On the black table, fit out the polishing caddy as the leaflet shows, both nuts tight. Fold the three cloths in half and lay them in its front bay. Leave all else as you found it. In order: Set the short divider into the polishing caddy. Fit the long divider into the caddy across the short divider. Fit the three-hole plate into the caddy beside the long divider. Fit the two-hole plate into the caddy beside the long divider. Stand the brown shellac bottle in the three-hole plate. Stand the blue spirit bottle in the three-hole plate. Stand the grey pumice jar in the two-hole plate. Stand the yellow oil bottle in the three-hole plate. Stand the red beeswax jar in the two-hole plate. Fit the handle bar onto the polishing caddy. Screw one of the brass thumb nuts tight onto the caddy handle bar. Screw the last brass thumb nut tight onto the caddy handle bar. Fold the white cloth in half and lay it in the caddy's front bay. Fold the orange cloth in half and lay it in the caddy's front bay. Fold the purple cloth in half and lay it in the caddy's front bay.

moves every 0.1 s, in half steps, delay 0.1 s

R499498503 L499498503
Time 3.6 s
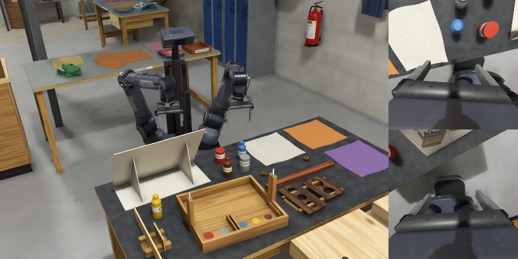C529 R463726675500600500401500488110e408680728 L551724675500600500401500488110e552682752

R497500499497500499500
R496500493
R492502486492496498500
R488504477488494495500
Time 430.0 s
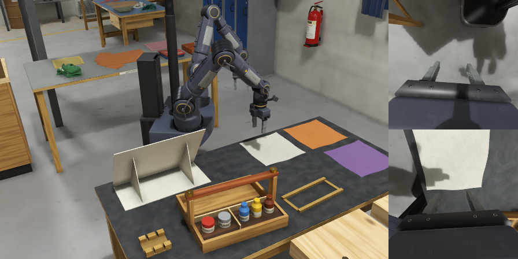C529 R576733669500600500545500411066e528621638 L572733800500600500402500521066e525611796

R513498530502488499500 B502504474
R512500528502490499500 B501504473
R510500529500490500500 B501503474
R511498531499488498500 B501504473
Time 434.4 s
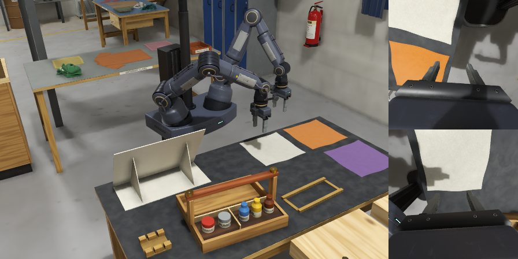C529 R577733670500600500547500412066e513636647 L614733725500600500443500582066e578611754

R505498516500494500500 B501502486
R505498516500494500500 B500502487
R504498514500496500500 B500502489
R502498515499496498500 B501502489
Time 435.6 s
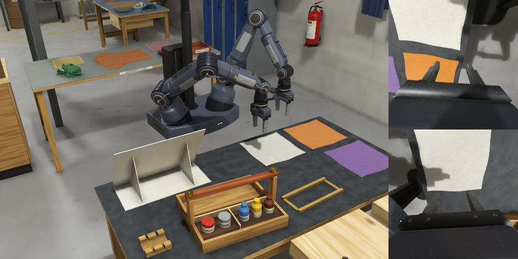C529 R577733670500600500547500412066e511637649 L616733714500600500450500587066e582611747

R501498506 B501501495
R500500504500498500500 B500501496
R499500505 B500501496
R499498505 B500501496
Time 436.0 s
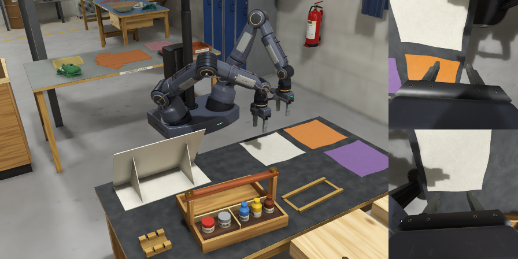C529 R577733670500600501548500412066e511637649 L616733713500600500452500588066e582611746

hold
B500500498
R497500502
R486498485499504498500
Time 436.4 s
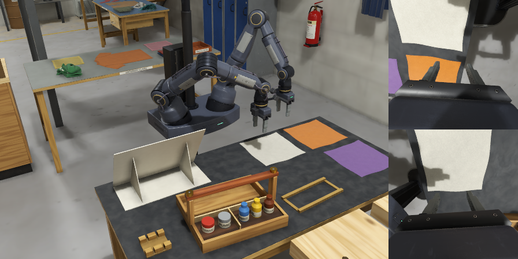C529 R577733671500600500547500412066e511637650 L616733712500600500452500588066e583611745

R481498476499508498500 B502499500
R486498488500506500500 B504499500
R492500507 B506498500
R495500519 B509497500
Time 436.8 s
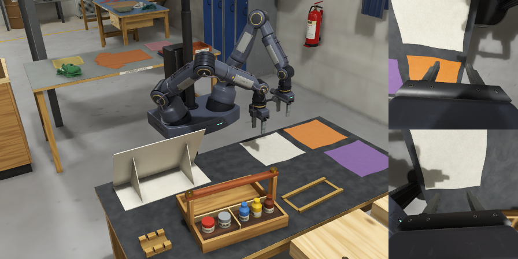C529 R575733667500600500544500410066e509636647 L616733711500600500452500588066e583611744

R492498526 B511496500
R492498526e504498507 B513495500
R492498530e507500508 B513495500
R492498533 B514495500
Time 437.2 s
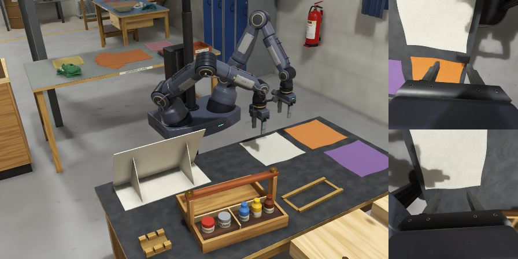C529 R575733667500600500544500410066e511635643 L617733706500600500452500588066e584611738

R491500531 B514495500
R492498530 B515495500
R491498528 B514495500
R493498527 B513495500
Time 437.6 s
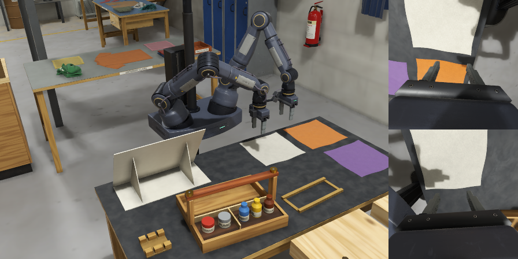C529 R575733667500600500544500410066e513634640 L618733700500600500452500588066e585611732

R494498525 B511496500
R493498520 B509497500
R495498515 B507497500
R496498509 B505498500
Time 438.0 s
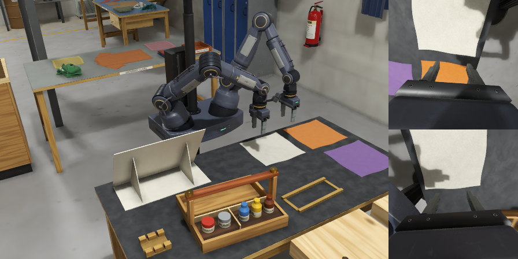C529 R575733667500600500544500410066e515633638 L619733695500600500453500588066e586611728

R496500505
hold
hold
R497498499
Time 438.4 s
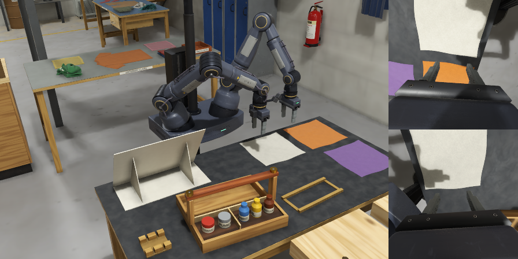C529 R575733667500600500544500410066e515633637 L619733694500600500453500588066e586611727

hold
hold
hold
R497504502 L497504499
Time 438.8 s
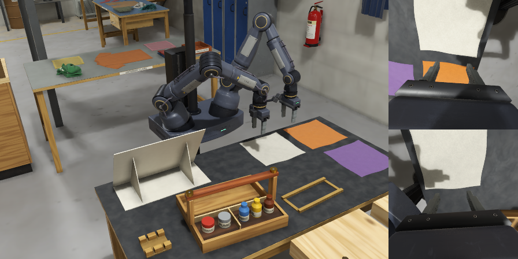C529 R575733667500600500544500410066e515633637 L619733694500600500452500588066e586611727

R497512502 L496510498
R496524500 L494522494500502500500
R496534500 L493534488
R496548500 L493548483500504500500
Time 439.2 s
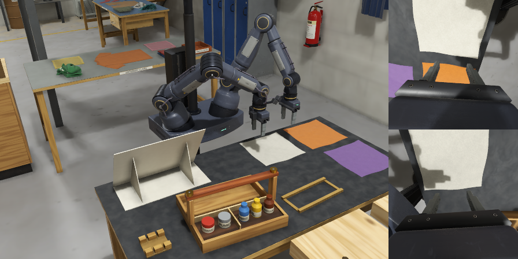C529 R575738667500600500544500410066e517635637 L618738692500600500453500588066e590613724

R496558500 L492556482500504500500
R494566501500502500500 L490562480500506500500
R495564503 L492564482
R497558502 L492560486499504498500
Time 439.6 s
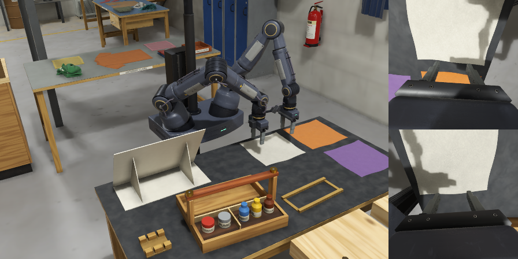C529 R574752667500600500543500410066e522642638 L617751688499600500456499590066e599620713

R498550501 L495550491
R497542499 L496542498
R497534499 L498536501
R498526501 L497528502
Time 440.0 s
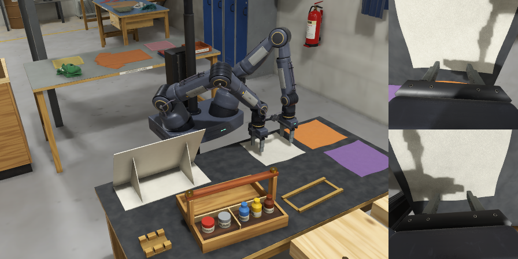C529 R574761667500600500543500410066e526647639 L617761687500600500457500590066e604627705

R497520502 L497520502
R497512502 L498512501
R497508499 L498508501
hold
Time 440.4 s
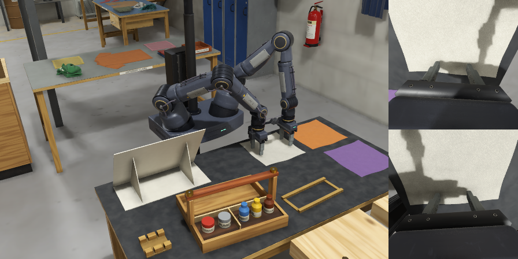C529 R574764667500600500543500410066e528649639 L617765687500600500457500590066e606629703

R497500499
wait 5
L497498499
hold
hold
hold
R497500502 L497500502
R498502504 L495502503
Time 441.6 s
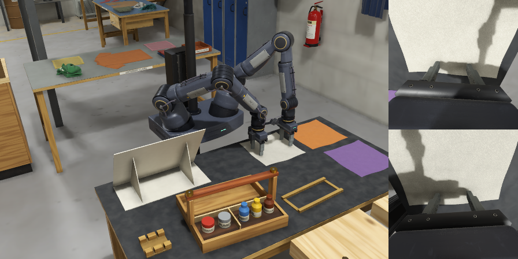C529 R574765667500600500543500410066e528649639 L617765687500600500457500590066e606630703

R498506504 L494502506
R498506501 L495502503
R497506499 L497502502
R497504499 L497504499
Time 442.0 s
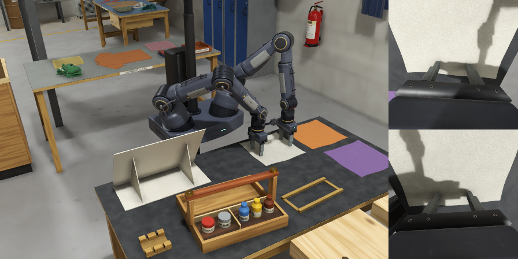C529 R574766667500600500543500410066e528650640 L616766688500600500457500590066e606630702

R497504502 L498504501
R497506502 L498504501
R498508501 L498502501
L498502501
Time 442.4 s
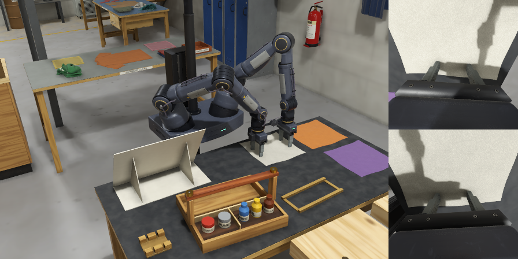C529 R574767667500600500543500410066e529650640 L616767688500600500457500590066e607631702

R497506502 L498504501
R497504502
R498504501500500500495 L498502501500500500494
hold
hold
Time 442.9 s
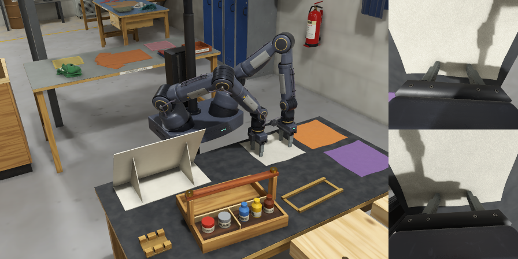C529 R574767667500600500543500410066e529650640 L616767688500600500457500590066e607631702

hold
hold
hold
R496504500500500500495 L498502501500500500495
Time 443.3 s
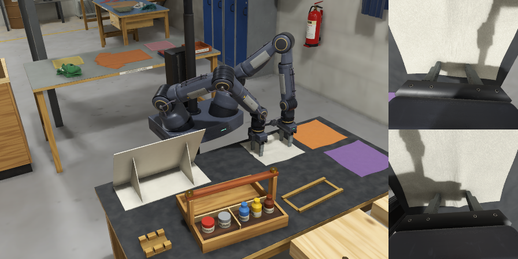C529 R574767667500600500543500410061e529650640 L616767688500600500457500590060e607631702

hold
R496504500500500500497
hold
R496506500500500500497 L497502499500500500495
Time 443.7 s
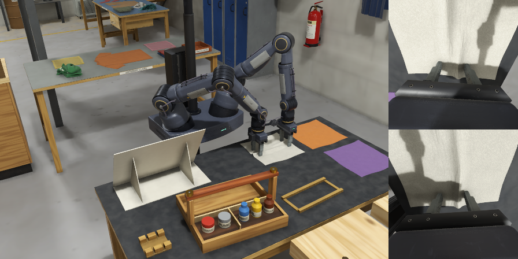C529 R574767667500600500543500410054e529650640 L616767688500600500457500590056e607631702

hold
R496504500
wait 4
R497506499
hold
hold
R496504500 L498504501
hold
hold
R496506500 L497502499
hold
hold
R496504500
hold
hold
R496506500
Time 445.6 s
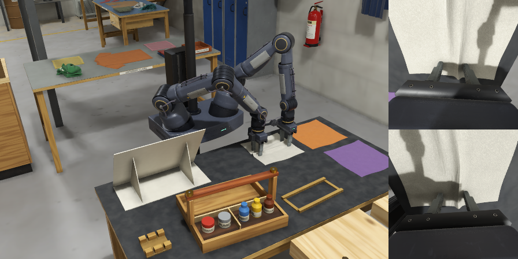C529 R574767667500600500543500410051e529650640 L616767688500600500457500590051e607631701

hold
hold
hold
R496504500
hold
hold
R496506500
hold
hold
hold
hold
R496504500
hold
hold
R496506500
hold
hold
hold
hold
R496504500
hold
hold
R496506500
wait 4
R496504500
hold
hold
R496506500500500500495 L498504501500500500494
hold
L498502501
hold
hold
R497504499500500500497
hold
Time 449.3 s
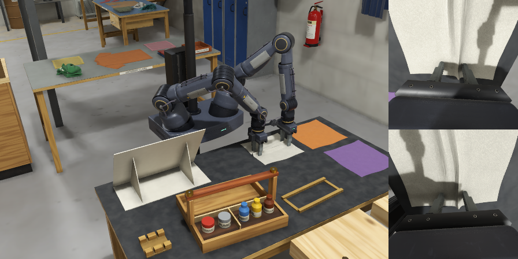C529 R574767667500600500543500410043e529650640 L616767688500600500457500590045e607631702

hold
R496506500499500498497 L496504500500500500495
hold
R496504500500500500500 L497502502
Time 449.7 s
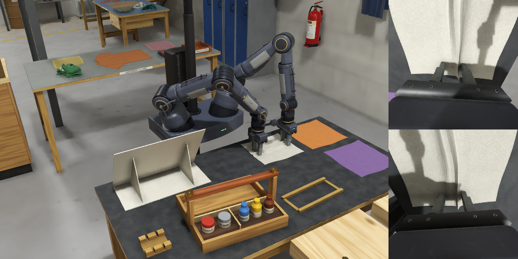C529 R574767667500600500543500410040e529650640 L616767688500600500457500590040e607631701

hold
R496506500500500500495 L498502501500500500495
hold
R496504500500500500497
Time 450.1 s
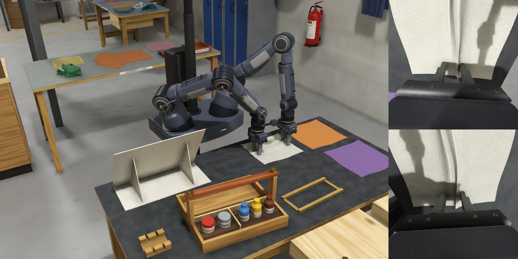C529 R574767667500600500543500410035e529650640 L616767688500600500457500590035e607631701

R497504499500500500490
R497506499500500500497 L497502499500500500494
hold
hold
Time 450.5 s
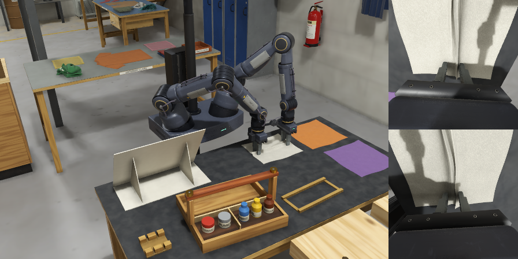C529 R574767667500600500543500410026e529650640 L616767688500600500457500590029e607631701

hold
R497504502500500500495 L497504502500500500495
hold
L497502502
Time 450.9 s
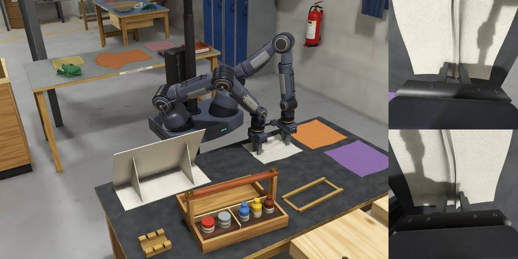C529 R574767667500600500543500410029e529650640 L616767688500600500457500590025e607631701

hold
R497506499
hold
R496504500500500500495 L498504501500500500495
hold
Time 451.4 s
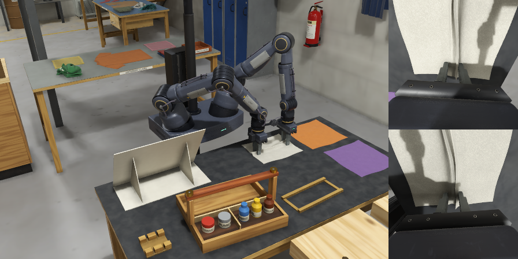C529 R574767667500600500543500410025e529650640 L616767688500600500457500590025e607631701

L497502502
R496506500
hold
hold
hold
R496504500
L497504502
hold
R497506499 L497502502
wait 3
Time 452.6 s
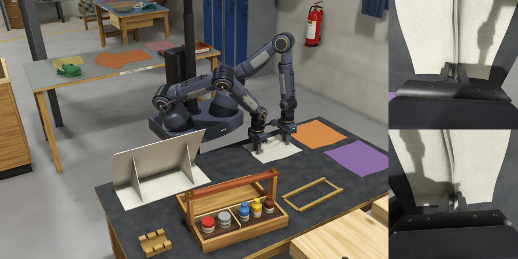C529 R574767667500600500543500410020e529650640 L616767688500600500457500590020e607631702

R496504500 L497504502
hold
hold
R496506500 L497502502
hold
hold
hold
R496504500 L497504502
hold
L497502502
R496506500
hold
hold
hold
R496504500
L497504502
hold
R497506499 L497502502
hold
hold
hold
R496504500 L498504501
hold
hold
R496506500 L497502502
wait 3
R496504500
hold
hold
R496506500
hold
L498504501
hold
hold
R496504500500500500495 L497502502500500500494
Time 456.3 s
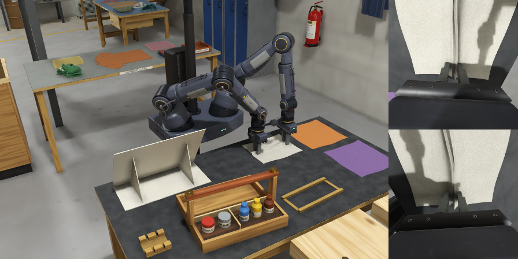C529 R574767667500600500543500410020e529650640 L616767688500600500457500590020e607631702

hold
R497506499
hold
hold
R496504500498500501497
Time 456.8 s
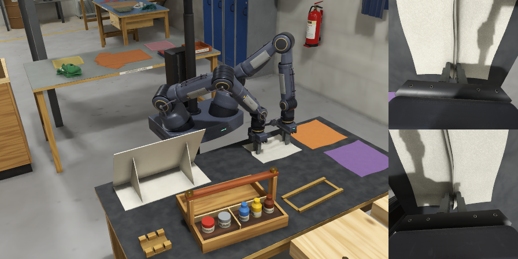C529 R574767667500600500543500410015e529650640 L616767688500600500457500590014e607631702

hold
L498504501
R496506500500500500497 L497502499500500500493
R496506500500500500497 L497502499500500500493
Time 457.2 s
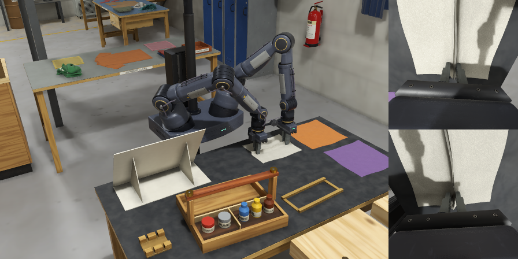C529 R574767667500600500543500410009e529650640 L616767688500600500457500590014e607631702

R496506500500500500497 L498502501500500500493
hold
R497504499500500500497 L498504501500500500494
hold
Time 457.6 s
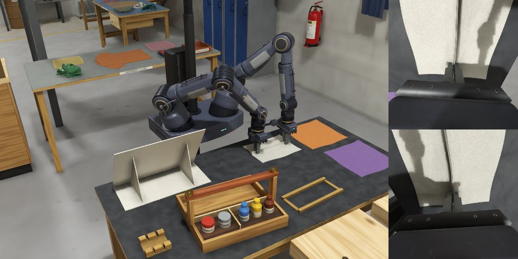C529 R574767667500600500543500410003e529650640 L616767688500600500457500590004e607631702

L497502499
R497506499500500500505
hold
hold
R497504499
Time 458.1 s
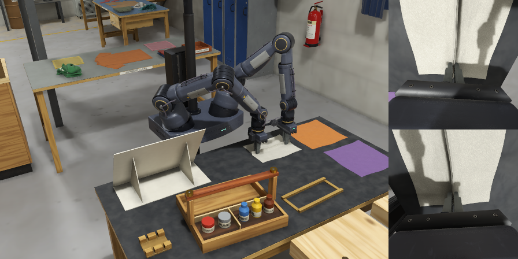C529 R574767667500600500543500410003e529650640 L616767688500600500457500590004e607631701

hold
hold
hold
R497506499
hold
L498504501
R497504499
hold
L497502499
R497506499
hold
R497504499
hold
hold
hold
R497506499
hold
hold
R497504499
hold
hold
hold
R497506499
hold
R497504499
L497504502
hold
R497506499 L498502501
hold
hold
R497504499
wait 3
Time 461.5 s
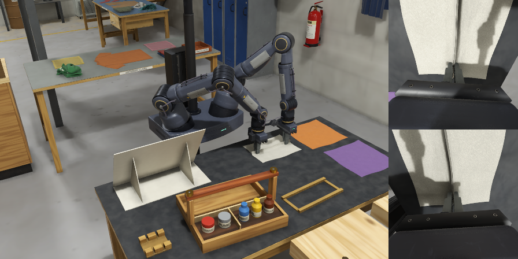C529 R574767667500600500543500410003e529650640 L616767688500600500457500590004e607631702

R497506499
hold
hold
R497504499 L496504500
hold
hold
L498502501
R497506499
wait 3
R497500499 L496498500
R497494499499498498500 L496492500
R497482499 L497480499
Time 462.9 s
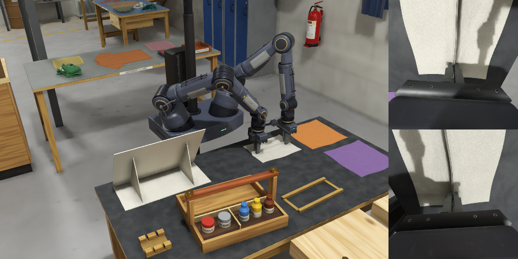C529 R574767667500600500543500410003e529650640 L616767688500600500457500590004e607631702

R497468502 L497468499
R497456502 L497456502
R497446502 L497446502
R499438503 L498438501
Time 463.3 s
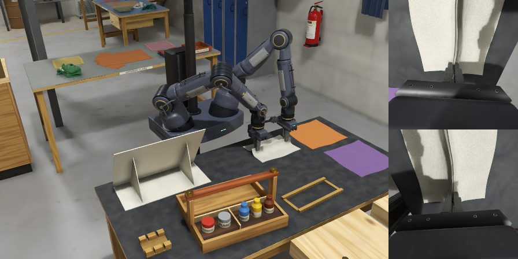C529 R574760667501600500544500410003e525644640 L616759688500600500457500590004e602624708

R498434501 L497434499501498502500
R497434499 L497434499
R500432496 L500432496500500500500
R505430485 L505430485
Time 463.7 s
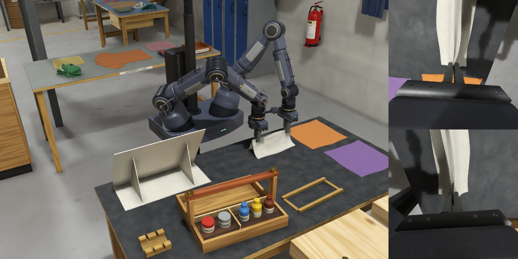C529 R574748667501600500544499410003e521638639 L616747688500600500456499590004e596618716

R511430472 L511430472
R514434457 L516434456
R510442446 L510442443
R495456433497502499500 L497456432497502499500
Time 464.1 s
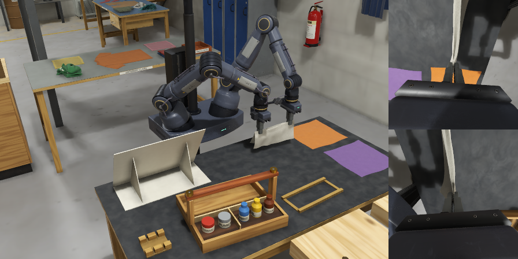C529 R577732660500600500544500410003e513633636 L619732680500600500457500590004e589613721

R478474427495502499500 L478474424
R462486425495502499500e456488465 L466488420496502498500
R456492422495504499500 L459492415493504497500
R453496421495504499500 L456494414493504497500
